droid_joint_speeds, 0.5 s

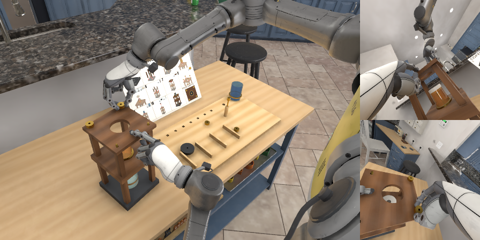R joints 86 40 -89 94 70 -40 36, 716 6 321, -1 0 -100, 68 73 0, 13, tips 16 37 133, 27 66 135, 7 65 134, -10 44 68. L joints 18 30 -65 105 -71 -74 98, 569 90 251, 87 6 -49, -49 -4 -87, 0, tips 27 -85 102, 31 -118 131, 5 -44 70, -11 -40 63. Torso joints 863. Base. Camera 186 463 836, 42 -64 -65, -83 -56 2

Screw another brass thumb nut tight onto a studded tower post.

[-0.11, -0.07, 0.11, 0.11, -0.60, -0.50, 1.00, 1.00, -0.007, -0.043, 0.027, 0.002, 0.022, 0.010, 0.002, 0.020, 0.011, 0.000, 0.002, -0.010, 0.00, 0.00, 0.00, 0.00, 0.00, 0.00, 0.00, 1.00, 0.000, 0.000, 0.000, 0.000, 0.000, 0.000, 0.000, 0.000, 0.000, 0.000, 0.000, 0.000, 0.000, 0.000, 0.000, 0.000]
